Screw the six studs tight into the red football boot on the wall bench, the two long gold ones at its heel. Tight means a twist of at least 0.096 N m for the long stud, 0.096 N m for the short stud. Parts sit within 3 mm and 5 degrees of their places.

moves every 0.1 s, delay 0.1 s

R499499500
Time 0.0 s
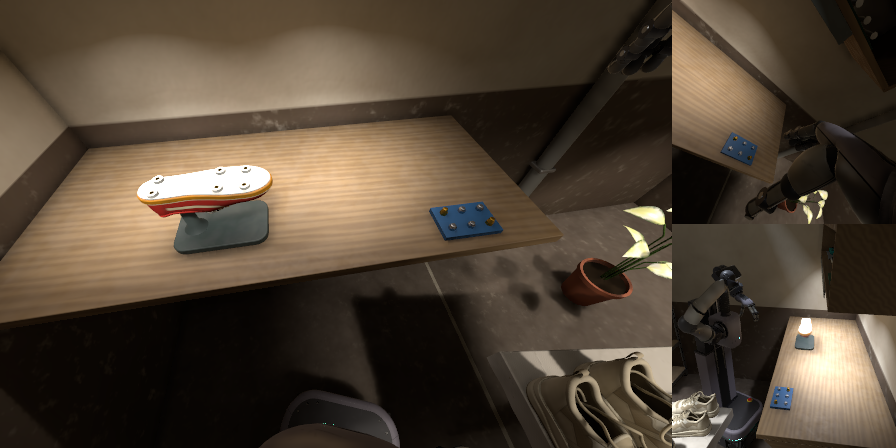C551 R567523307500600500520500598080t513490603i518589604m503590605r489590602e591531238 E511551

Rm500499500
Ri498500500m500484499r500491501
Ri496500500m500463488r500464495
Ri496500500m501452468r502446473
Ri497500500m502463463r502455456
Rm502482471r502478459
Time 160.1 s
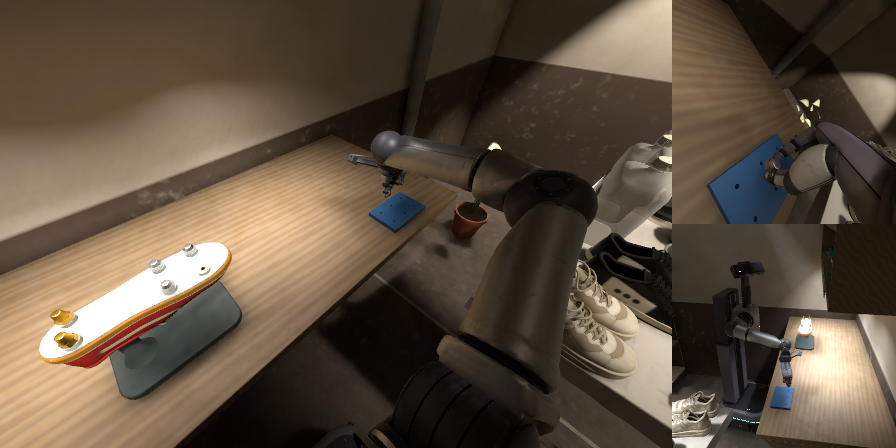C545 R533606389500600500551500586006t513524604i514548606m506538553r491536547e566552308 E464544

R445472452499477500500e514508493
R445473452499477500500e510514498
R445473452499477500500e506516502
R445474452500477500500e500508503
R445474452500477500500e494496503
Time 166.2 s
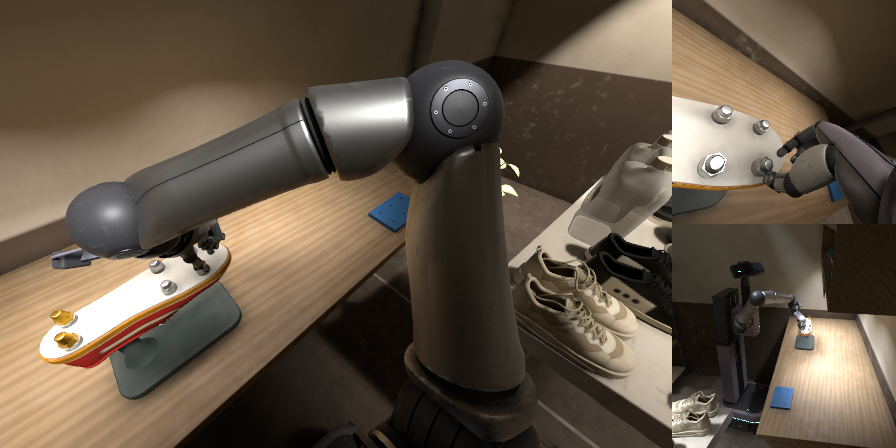C545 R441584316500600500493500600017t505517604i513556605m506536562r491534556e514522300 E464544

R508501475500496500500t508508500
R533499491500496501500t503503500
R540498510500496501500t500501500
R517499523500496500500
R489500523500495500500
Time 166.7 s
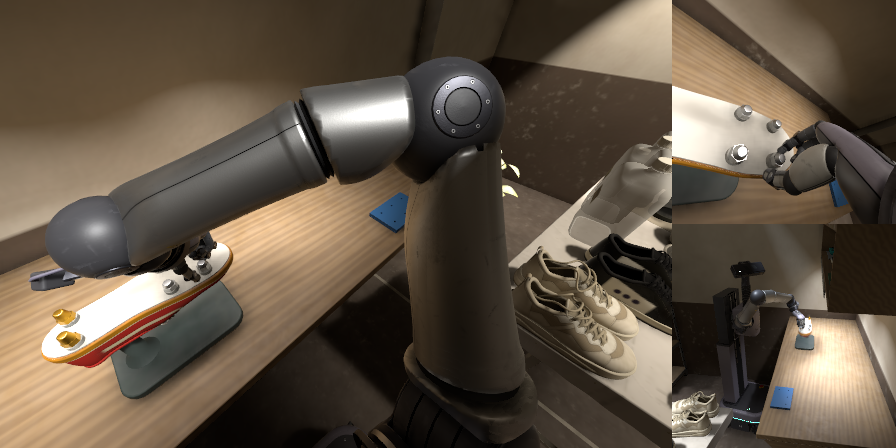C545 R445585313500600500488500599012t513523605i513558606m506536562r491534556e523522300 E464544

R466500505500495499500
R461501486500496499500
R482500474500496500500t506503500
R509501476501496500500t509507500
R533500494500496500500t503502500
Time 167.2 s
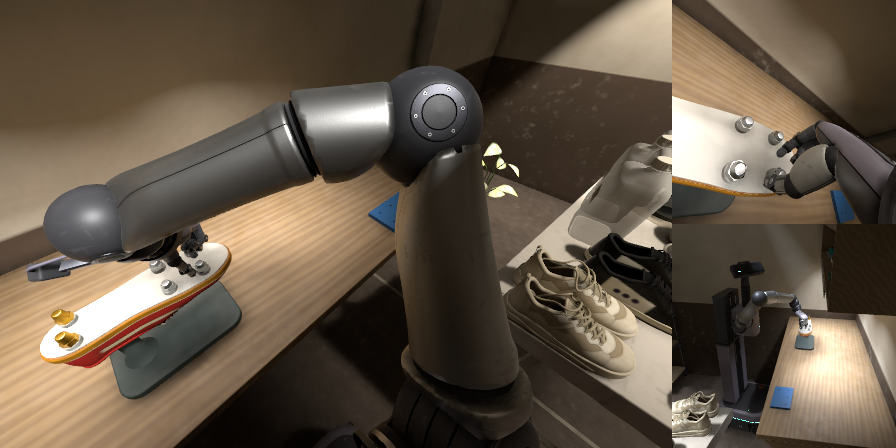C545 R437585312500600500482500598012t512521605i513557605m506536562r491534556e516522300 E464544

R539499513500496501500t500501500
R515500524500496500500
R487500522500496500500t499500500
R465500503500495499500
R462500483500495499500
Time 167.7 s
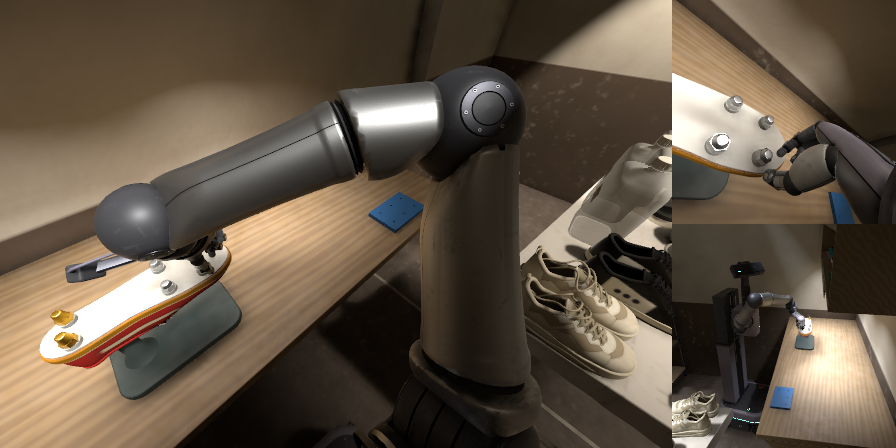C545 R443585316500600500476500597012t511522605i513557606m506536562r491534556e521524303 E464544

R485499473500495500500t506503500
R512500477500496501500t509507500
R534500497500496501500t503503500
R537499517500496501500t500501500
R513500526500496499500
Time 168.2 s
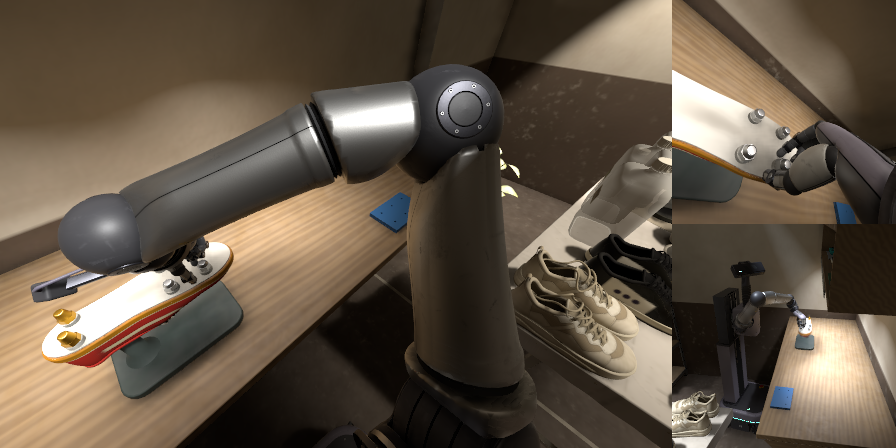C545 R443584311499600500470500595013t514523605i513561606m506536562r491534556e525524303 E464544

R485499520500496500500
R465500499500496499500
R463500479500496500500
R487500471500496500500
R514501478501496500500t509507499
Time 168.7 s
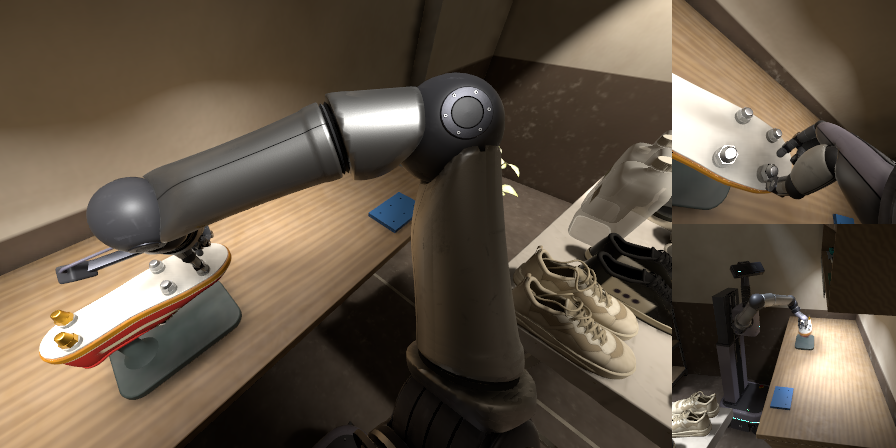C545 R438584314500600500465500594015t509519605i513557605m506536562r491534556e519524303 E464544

R534500501500496500500t503502500
R535499521500495501500t501500500
R510500527500496500500t499499500
R483500519500496500500
R465500496500496499500
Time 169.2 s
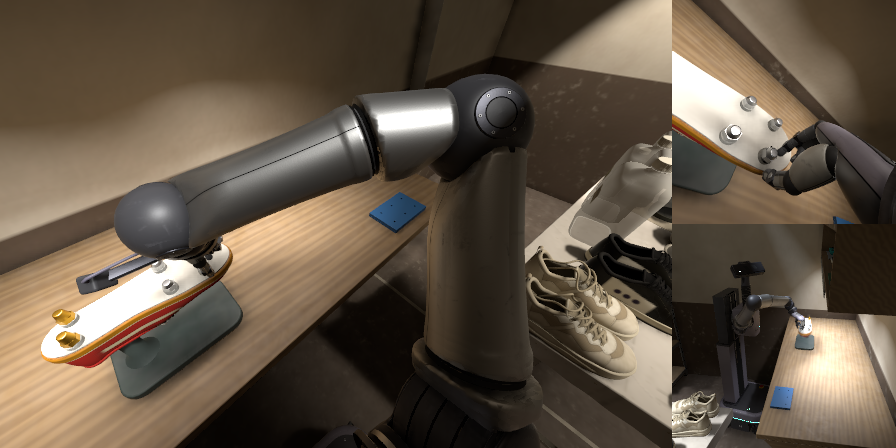C545 R445585316499600500459500591012t513522605i513557606m506536562r491534556e528526305 E464544

R465500476500496499500
R490500470500495500500t505504500
R517500479501496501500t508507500
R534500503500496501500t502503500
R533499524500496501500
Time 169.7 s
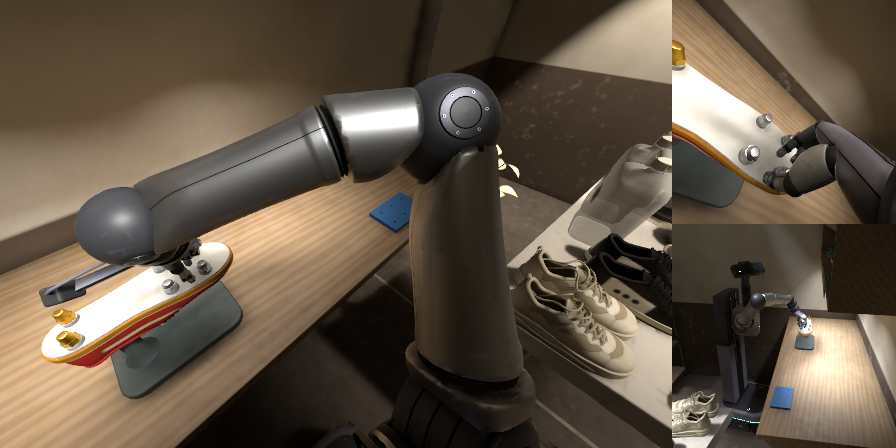C545 R441585310500600500454500589011t513522605i513557605m506536562r491534556e527525304 E464544

R508500528500496499500t499500500
R481500518500496499500
R466500493500495499500
R467500474500495500500
R489500478500495501500
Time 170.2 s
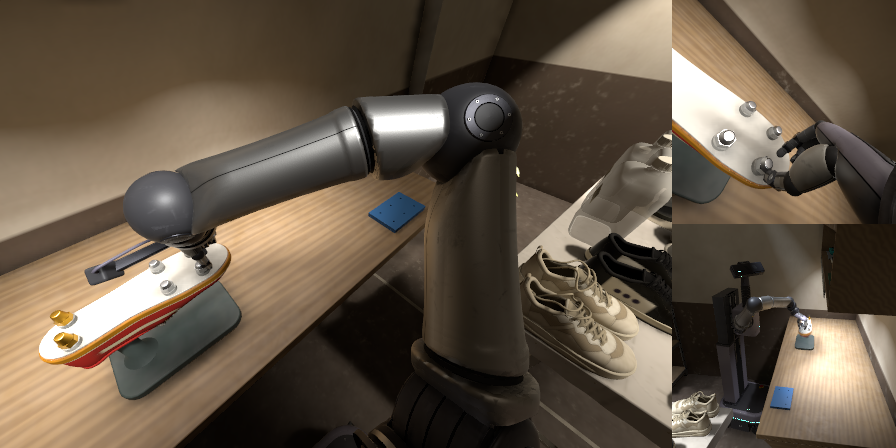C545 R440585316501600500449501586016t504518604i513557605m506536562r491534556e524527306 E464544

R509500495500496501500t509507500
R518500506t503503500
R516499508t501501500
hold
hold
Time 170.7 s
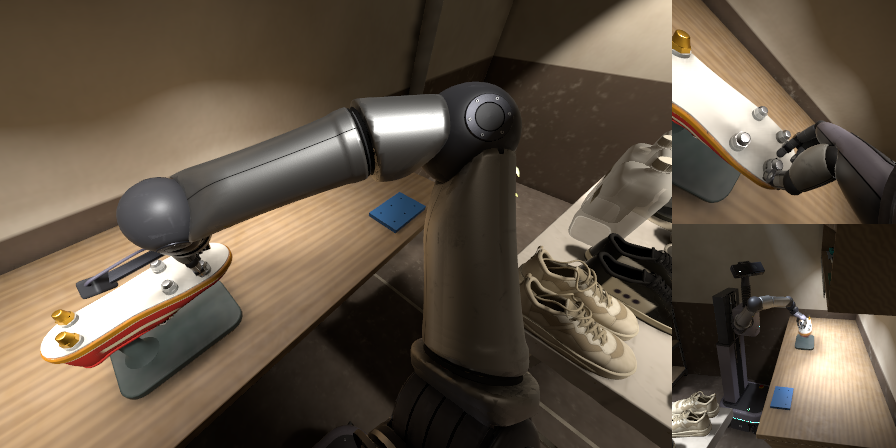C545 R442585313499600500445500584011t513523605i513557605m506536562r491534556e529528306 E464544

hold
hold
R487499490500499500500
R479499482500497500500
R492500481500496499500
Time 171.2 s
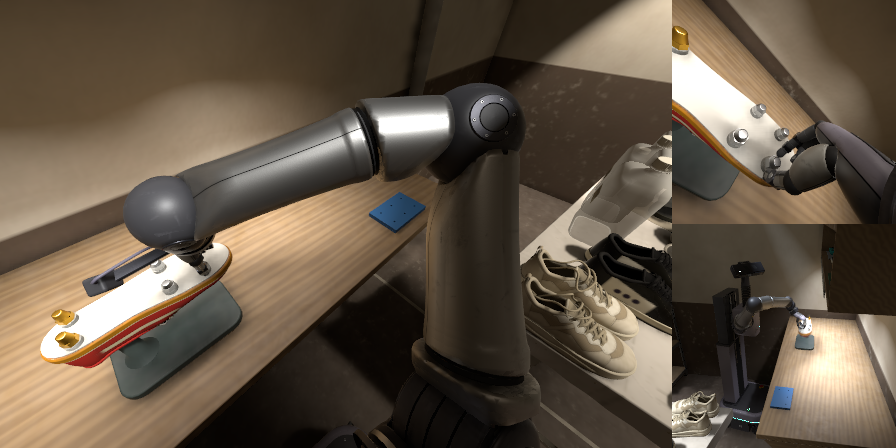C545 R441585313499600500445500584011t513523605i513557605m506536562r491534556e526527306 E464544

R515500490501496499500
R530499511500496500500
R528499529500496500500
R504500529500496500500
R480500516500496500500i499494499
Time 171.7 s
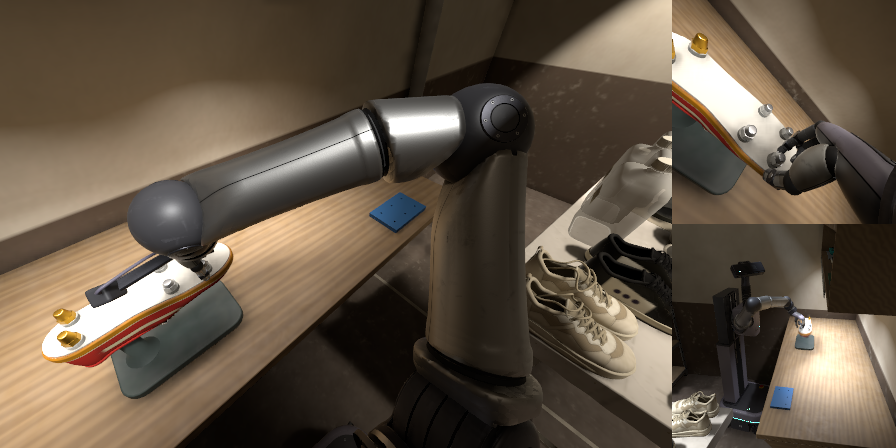C545 R445585314500600500440500580012t513523605i513559606m506536562r491534556e535530308 E464544

R467500489500495500500i500498500
R471500469
R497500469500495500500i500501500
R521500484501496500500t508507500
R532500511500496500500t502502500
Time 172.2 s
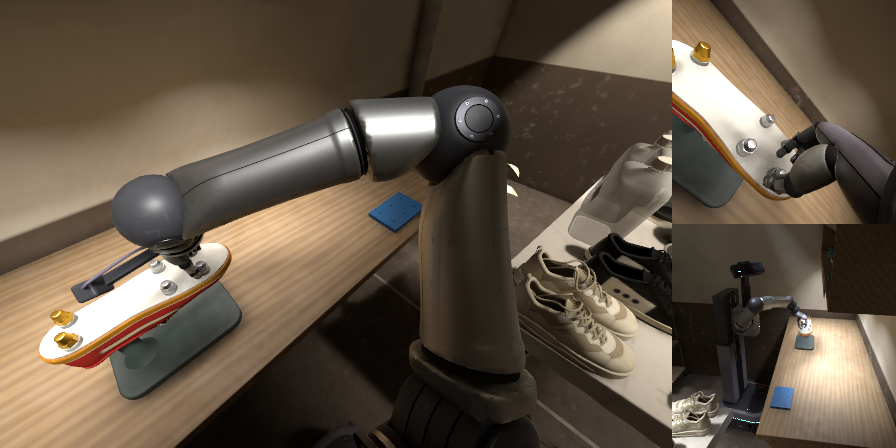C545 R439585310500600500436500577012t512521605i513556606m506536562r491534556e529528307 E464544

R527499530500496501500
R501500528500496500500
R477500512500495500500i500494499
R467500486500495499500i500498500
R474500467500496499500i500499500
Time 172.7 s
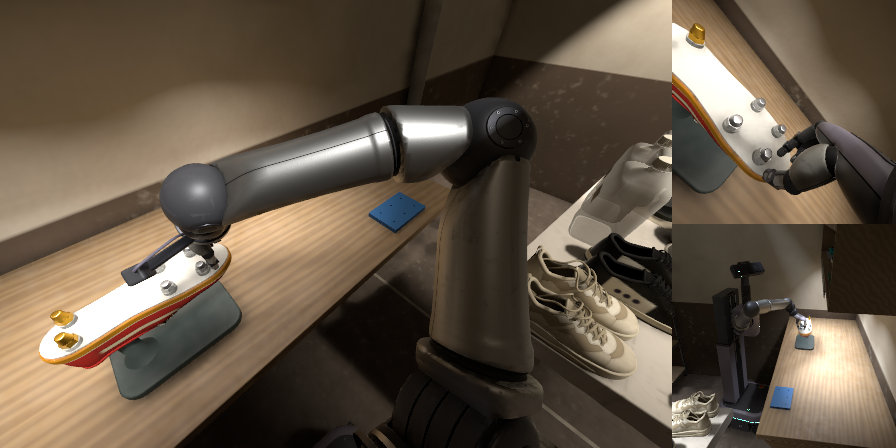C545 R442585316500600500431500573012t512522605i513557605m506536562r491534556e531531309 E464544

R500500469500496500500
R522500486501496501500t506507499
R531500514500496501500t501502499
R523499533500496501500
R498500529500496499500
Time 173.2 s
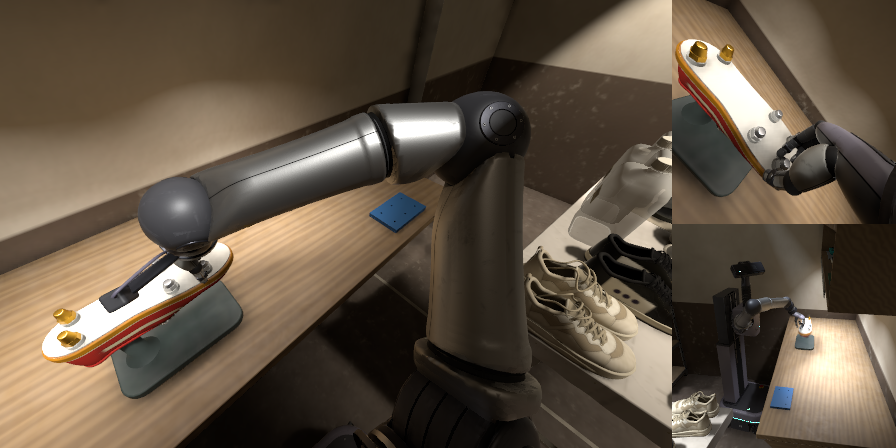C545 R444585312499600500427499569013t513523604i513562606m506536562r491534556e537532310 E464544

R477500511500496499500i500494499
R469500483500496499500i500498499
R477500464500495500500
R503499469500495501500i500501500
R524500487500495501500t508507500
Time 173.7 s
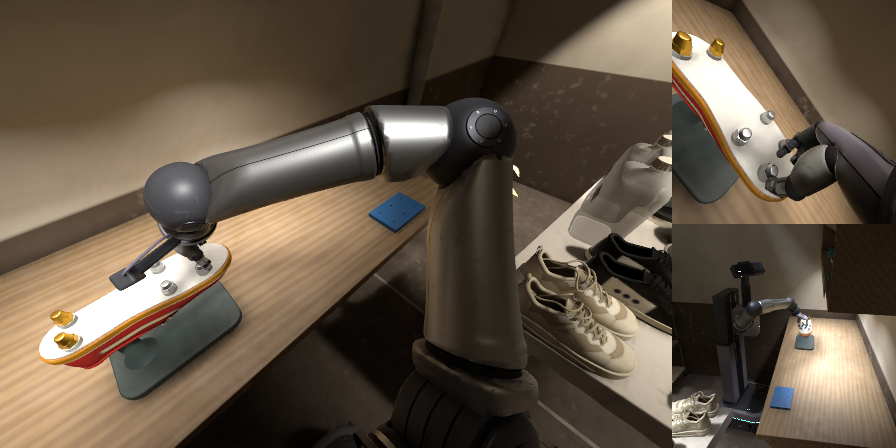C545 R438585311500600500423500564015t509519604i513556605m506536562r491534556e530531309 E464544

R530500517500496500500t502503500
R520500534500496500500t501501500
R495501529500496499500t499500500
R475501509500496499500i499494499
R471499480500496500500i500498500
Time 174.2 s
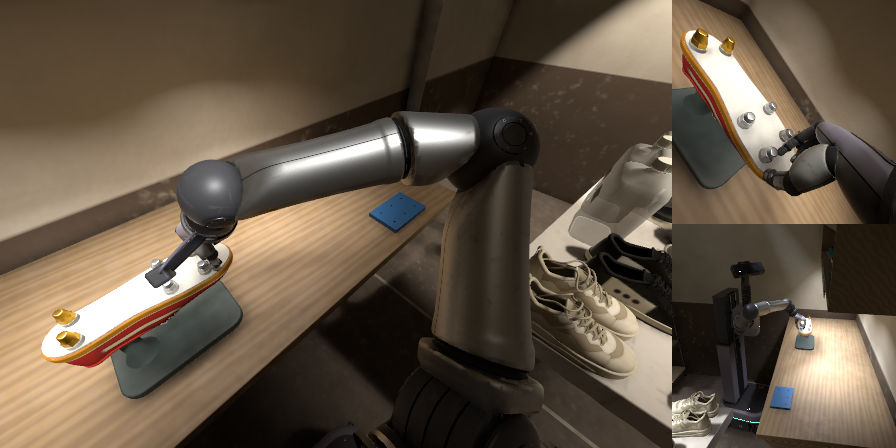C545 R444585317500600500420500560011t513523604i513558605m506536562r491534556e536535311 E464544

R481499462501496500500
R506499469500496501500t505502500
R524500490500496500500t508506500
R527500520500496500500t503502500
R517500537500496500500t500501500
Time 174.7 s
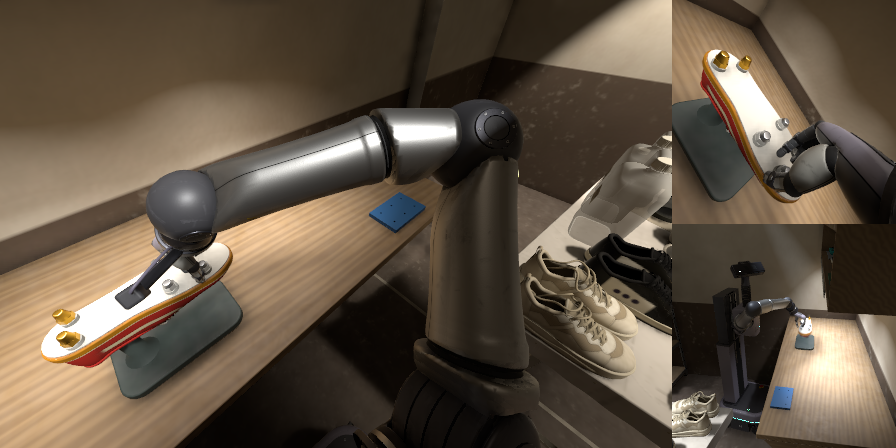C545 R443585310500600500417500555012t513522604i513556605m506536562r491534556e538534311 E464544

R493500528500496499500t499500500
R475500507500496500500i499494499
R473500477500495500500i500498500
R484500461501495500500
R508500470500495500500
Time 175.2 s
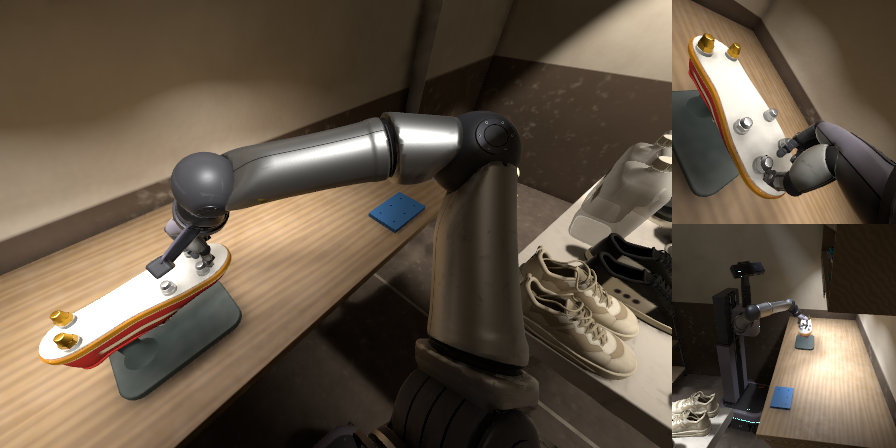C545 R439585314500600500414500550016t506517605i513556606m506536562r491534556e534534312 E464544

R525500493500496500500t507506500
R526500522500496500500t502502500
R513500538500496500500i500501500
R490501527500496499500i499498499
R474500505500496500500i499494499
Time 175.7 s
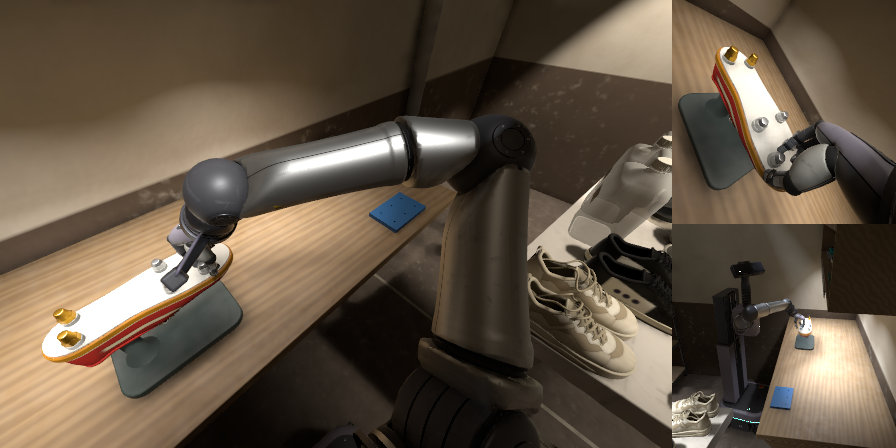C545 R445585316500600500411500545013t513522605i513559606m506536562r491534556e541538314 E464544

R475500475500496500500
R488499460501496500500i500499500
R511499471500496500500
R526499495500496500500t506507499
R524499524500496500500t502502500
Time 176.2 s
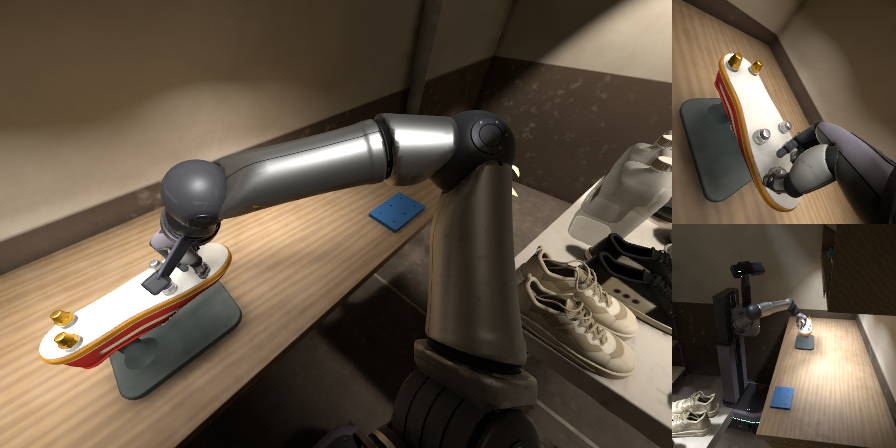C545 R441585309500600500408500540012t512521605i513556606m506536562r491534556e538536313 E464544

R511500538500495500500t500501500
R497501526500496500500
R492504505499496499500
R490501489
hold
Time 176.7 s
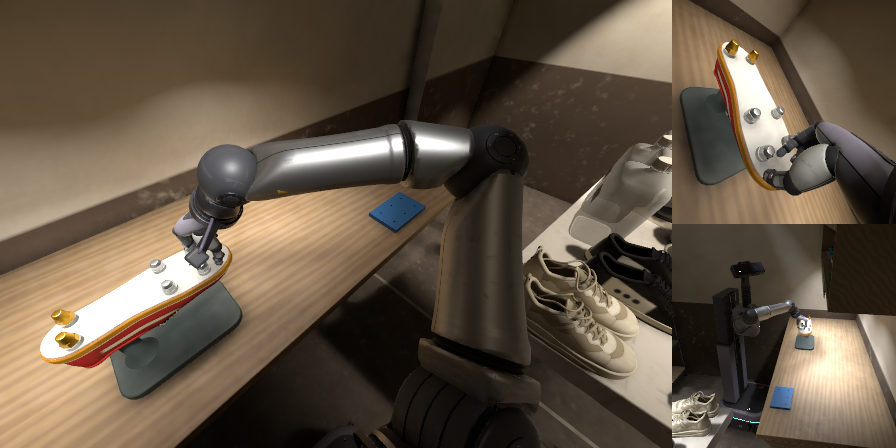C545 R443585316500600499406500534011t513523605i513556606m506536562r491534556e540539314 E464544

hold
hold
hold
hold
hold
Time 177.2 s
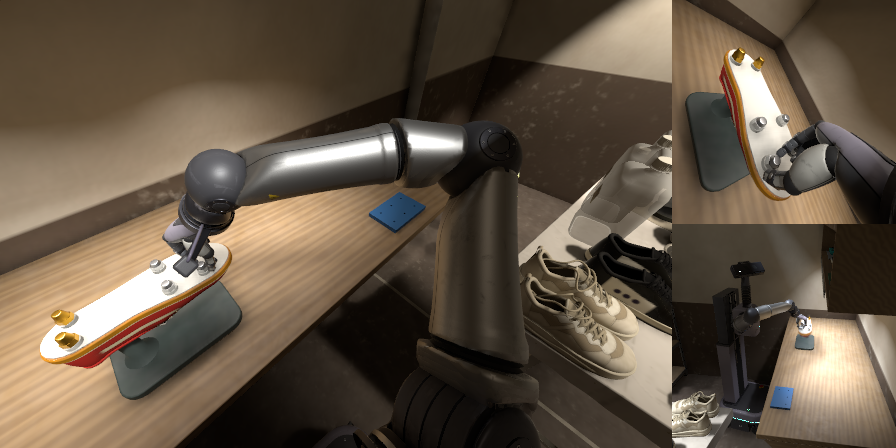C545 R442585314500600500406500533011t513523605i513556606m506536562r491534556e539539314 E464544

hold
hold
R499499498
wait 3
R499500499
hold
hold
R499501499t500506500i500494500
R498502499
Ri501494500
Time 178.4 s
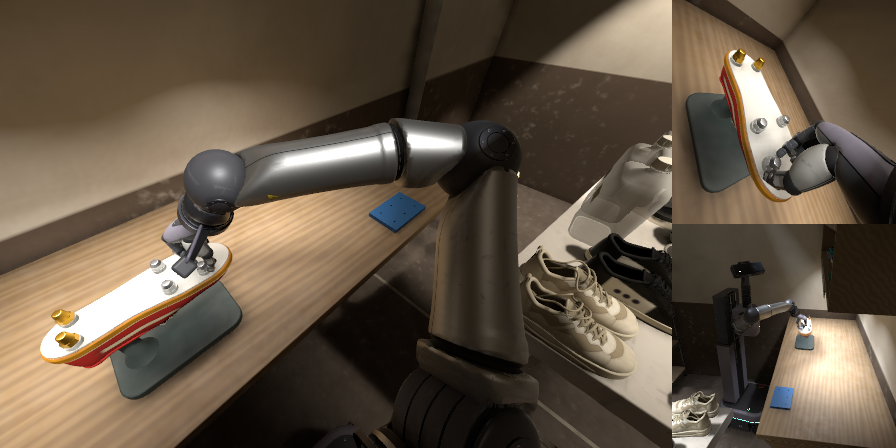C545 R442585314500600500406500533008t513525605i513554606m506536562r491534556e539539314 E464544

Rt500502499i500498499
Rt501512496i502488496m499500499r500500499
R499500500500502500500t502523491i503479491m500500497r500500497
R499500499500515500500t503529487i505474487
R499500499500529500500m500500497
R499499498501541500500t507528488i497476487m500500497r500500498
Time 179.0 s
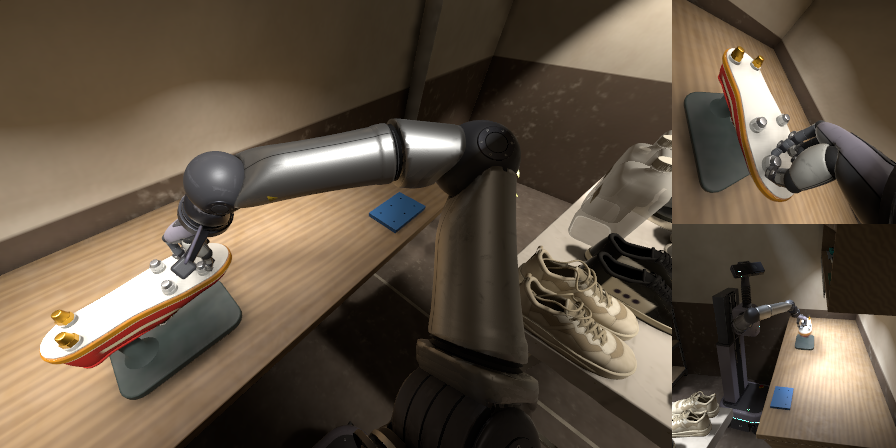C545 R442586313500600499408501540002t509528604i519549605m506536560r491534553e537537313 E464544

R499499500501548500500t511527488r500500498
R500499501501550500500m500500497r500500498
R500499501501550500500t513528487r500500498
R500499500501547501500
R500499500501543501500t514528487i503476488m500500498r500501498
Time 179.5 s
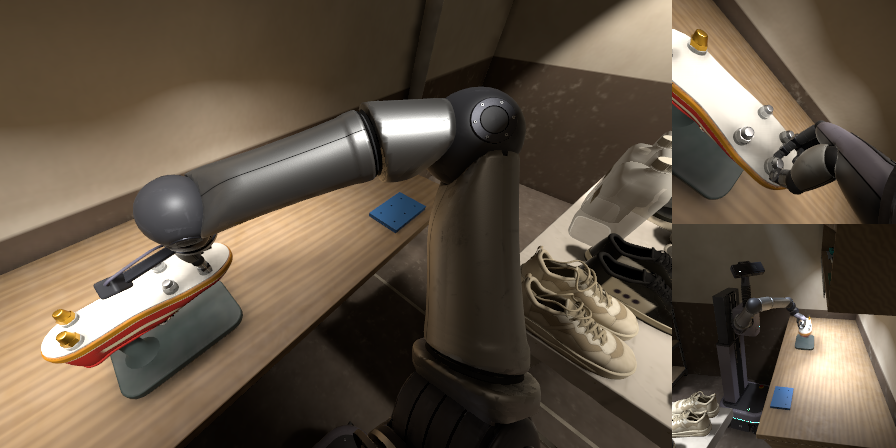C545 R442586314501600499448501585002t506527604i515549605m505536556r491534550e526526305 E464544

R501499500501536500500
R501499500501529500500t517528487i503477488m500501498r500501498
R501499500500522500500
R501499500500517500500t520528487m500501499r500501498
R501499499500513500500
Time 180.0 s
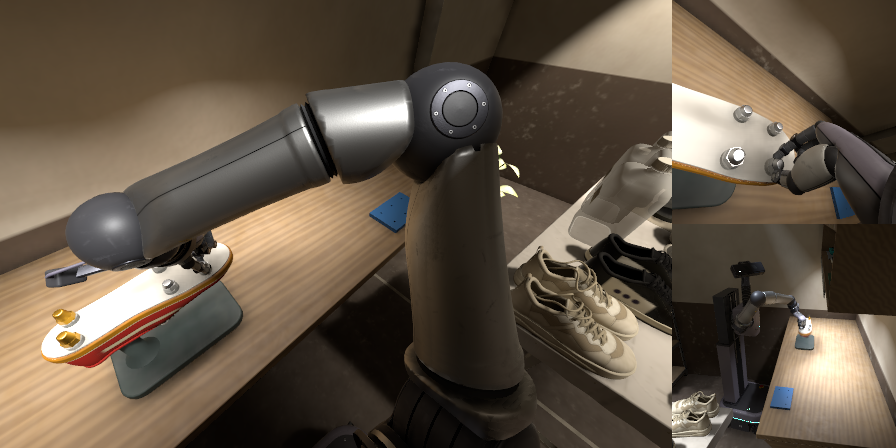C545 R442586314500600500488500599002t504528603i515548605m505537553r491535548e518522300 E464544

R501499499500510500500t521529486
R501499499500507500500
hold
hold
hold
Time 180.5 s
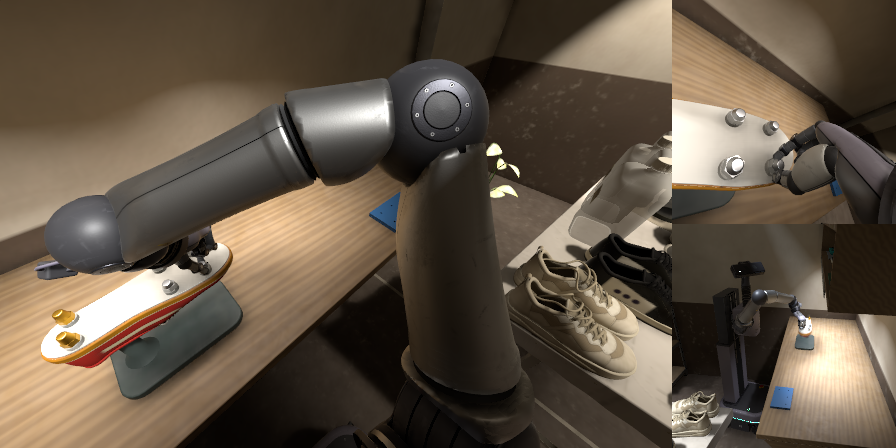C545 R442586314500600500499500600002t503528603i515548605m505538553r491536547e515522299 E464544

hold
R501499499500504500500
R501499499500507500500
R501499499500508500500
hold
hold
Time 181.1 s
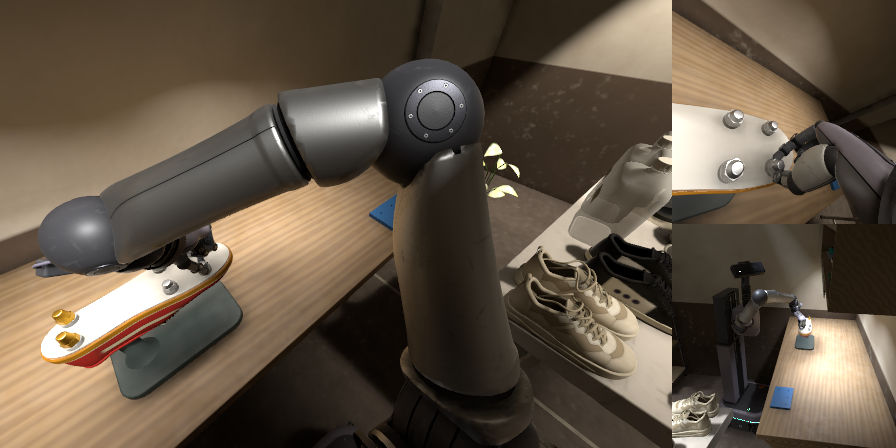C545 R442586314499600501504499600001t502528603i515547604m505538553r491536547e514521298 E464544

hold
hold
R502499499499505499500
R502499499499509499500
R502499499499515499500
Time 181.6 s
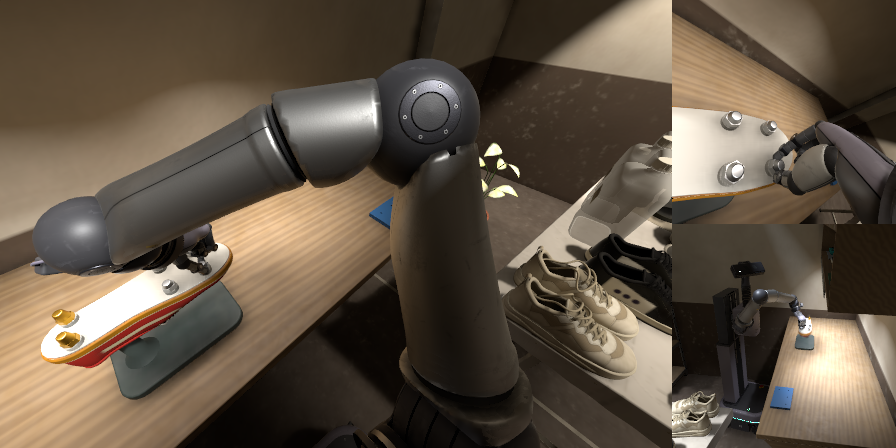C545 R442586314500600500509500600001t501529603i516547604m505538553r491536547e513521297 E464544

R502499498500518500500
R502499498500518500500
R502499498500516500500
R502499498499513500500t515525490i502478488
R502499497499511499500
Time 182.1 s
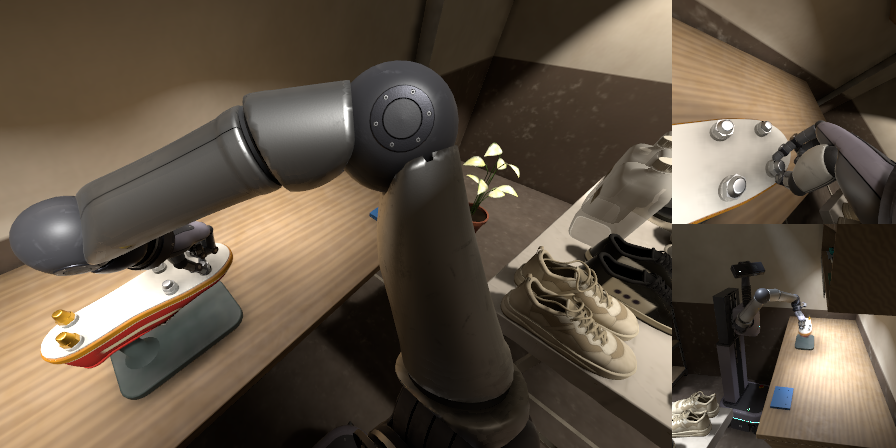C545 R442586314499600501529499596000t498530602i516546604m505538553r491536547e508521295 E464544

hold
hold
hold
hold
R502498497499500500500t517522492
R502497497t515515496i501486493m500500502r500500502
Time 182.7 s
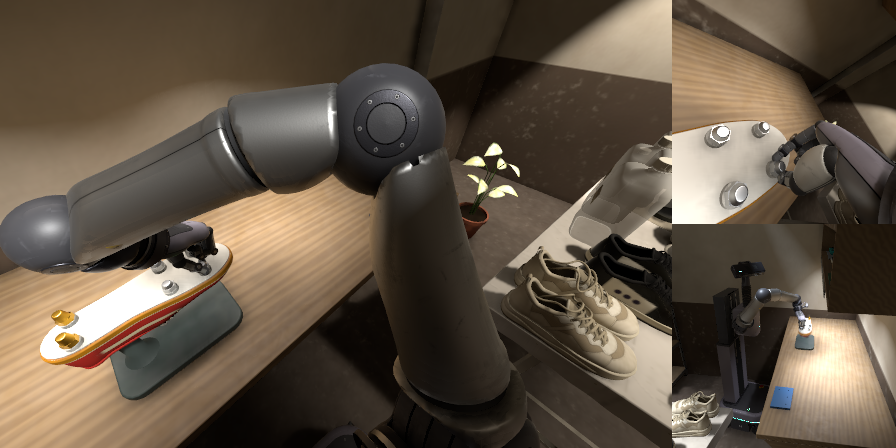C545 R442586314500600501535499594000t497531601i516545604m505538553r491536547e507521294 E464544

R502496497t514500501i498502499m500499506r501498505
R503495496t514489503i497513501m500500507r500499506
Rt516489504i498516502m500499506
Rt517489503i498515502m500500504r500499505
R499499500t508495501i499507501
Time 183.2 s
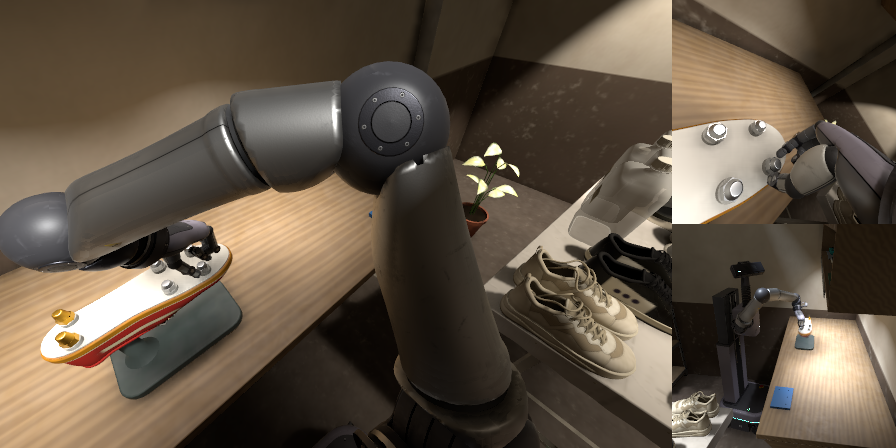C545 R442585314500600500535500594016t511520604i512560606m506536561r491535553e506521295 E464544

Rt503499500i500501500m500500502
Rt499501500
R500499499
Ri500499500
hold
R500500499500499500500t500504500i500495500
R501501499500492500500t500505500i500494500
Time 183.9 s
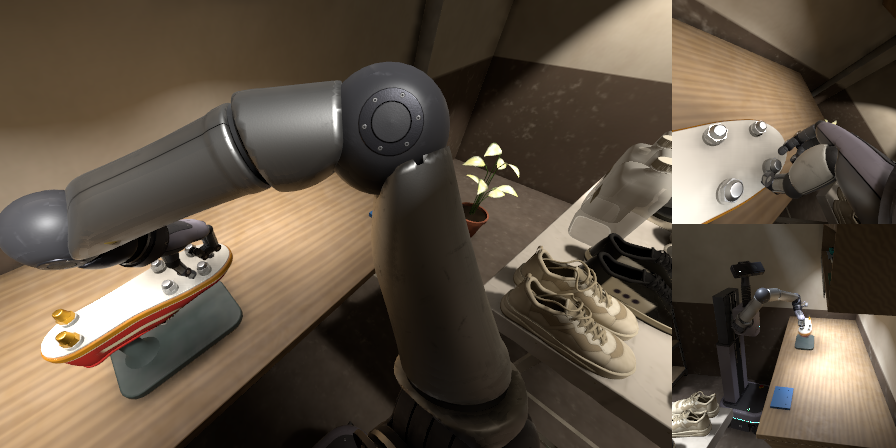C545 R442585314500600500535500594017t513519605i512561606m506536563r492533556e507521295 E464544

R501503498500486500500t500505500i500494500
R501503498500484500500t500505500i500493500
R501502498500486500500t500504500i501494500
Rt500504500i501493500
Rt500501499i501497499
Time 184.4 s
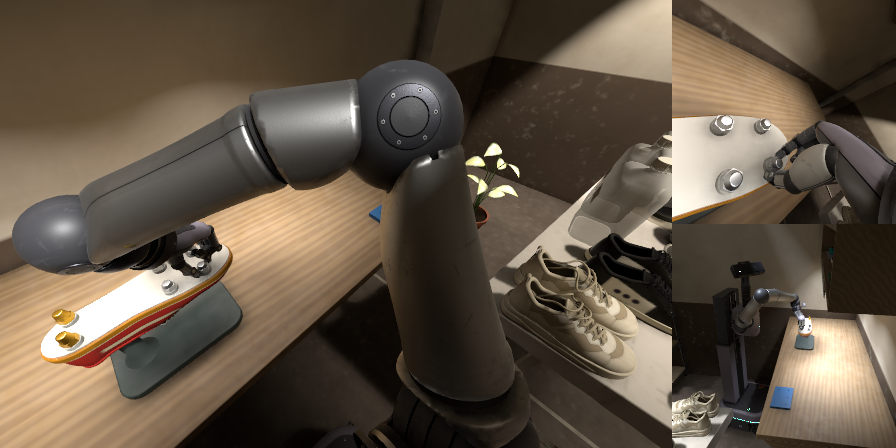C545 R442586313500600500520500598007t513525605i513552606m506536563r492533556e511521297 E464544

Rt501511497i502488496m500500499r500501499
R500500499500501500500t502521492i504479490m500500497r500500497
R500500499500512500500t503528488i505473486
R500499499500524500500m500500497r500500497
R499499499500534500500m500500497r500500498
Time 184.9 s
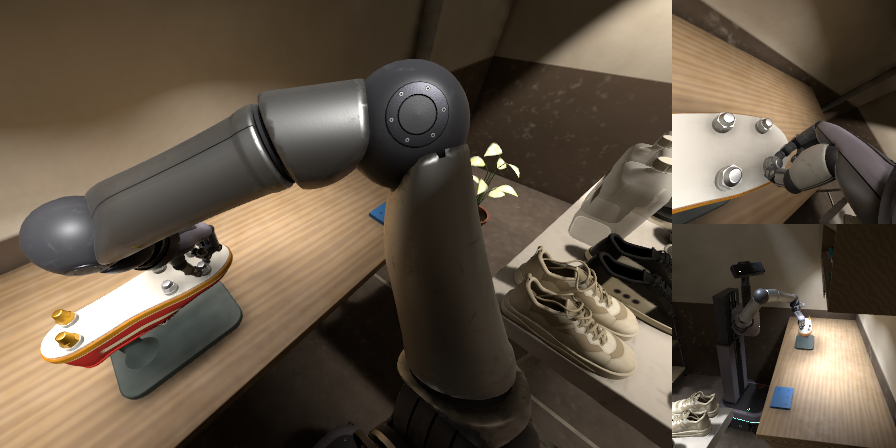C545 R442586313500600500523500597004t513526604i513550605m506537560r492534553e509521296 E464544

R499499499500539500500i505474487r500500498
R500499499500540500500m500500497r500500498
R500499499500538499500
R501499498500533499500t509527488m500500497r500500498
R501499498501527499500
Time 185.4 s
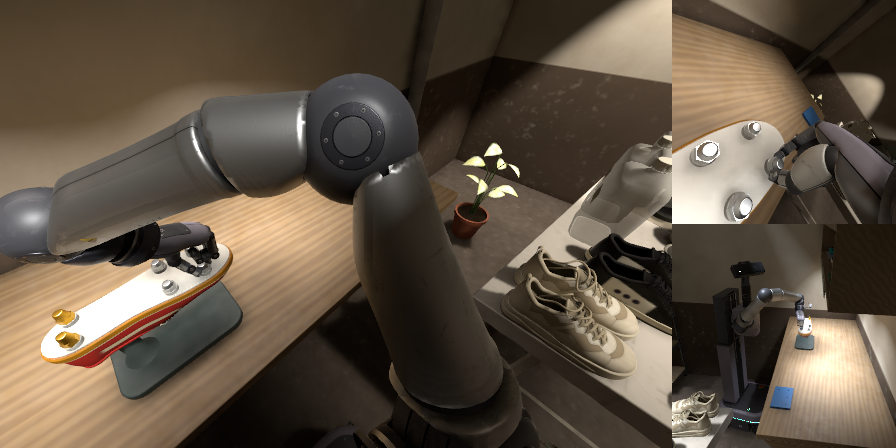C545 R442586314500600500567500575003t506527604i514549605m506537556r492534550e499524293 E464544

R501499497501521500500t514527488m500500498r500501498
R501499497500517500500
R501499497500513500500t517527488m500501498
R501499497500510500500
R501499497500507500500t519527488r500501499
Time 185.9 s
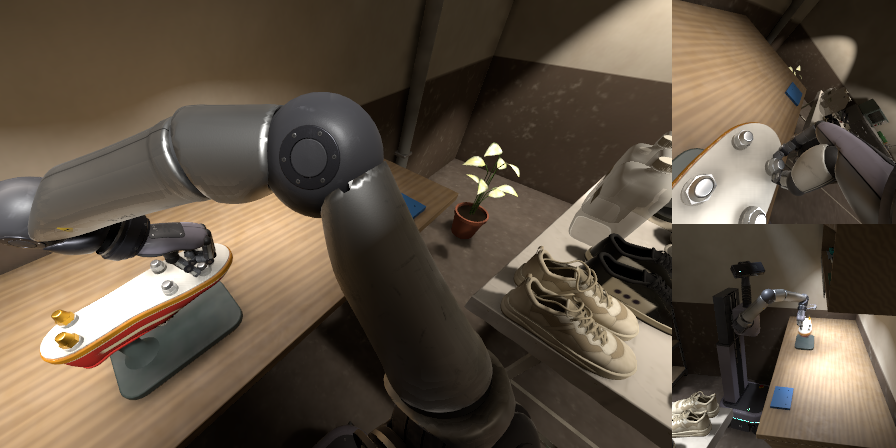C545 R442586314500600500584500555002t503528603i515548605m506537553r492535548e495525292 E464544

hold
Rt520527487
Rt521528487r500501499
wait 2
R500498497t512515496i500487494
Rt500501500i500500501
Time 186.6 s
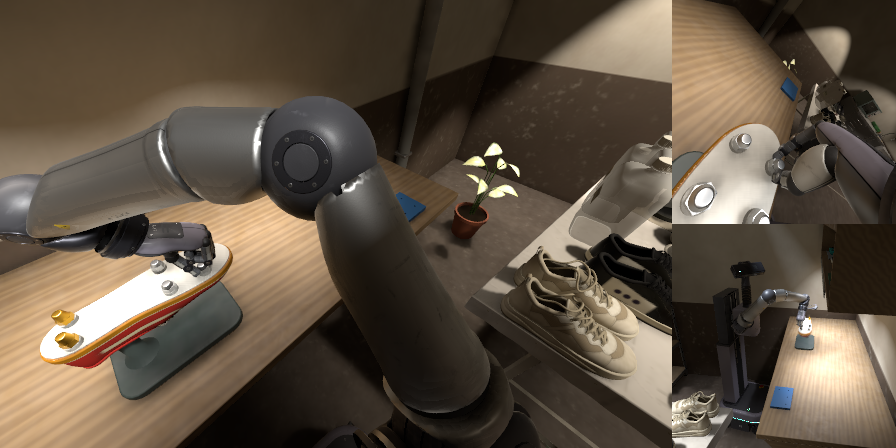C545 R442586314500600501586500551003t503527603i515548605m506538553r492536547e495526292 E464544

R500497497t500498500i500501500r500499501
R501496496t501497500i501503500
R501493497t501496500i500503499
R501490497499499500500t503492500i499507499m500499502r500499502
R501481498500495500500t506486501i498517499m500499506r500499504
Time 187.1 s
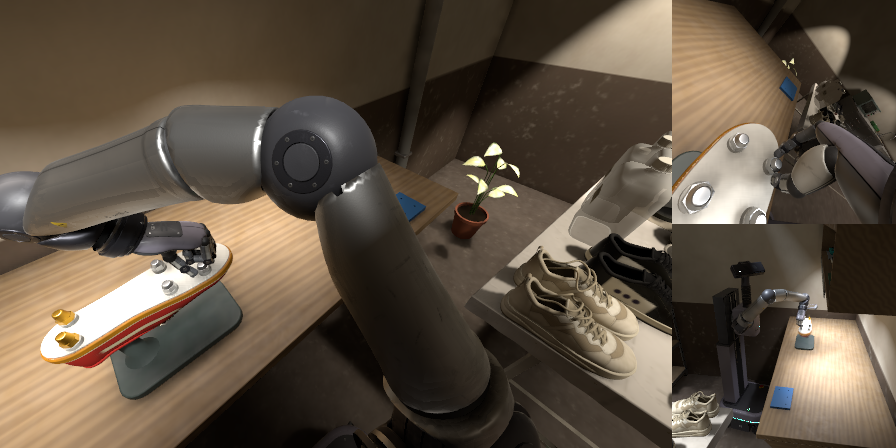C545 R442584313500600500586500551010t503523603i516553605m506538553r492535548e495525292 E464544

R504472496500490500500t508488501i498517500m500498506r500499505e512485488
R512461491500484500500i498510500m500499506r500499505e524476481
R522455485500479500500t504497500m500500504r500499504e537471480
R529454480500476500500t502499500m500501503e548472483
R532458478500474500500e552477489
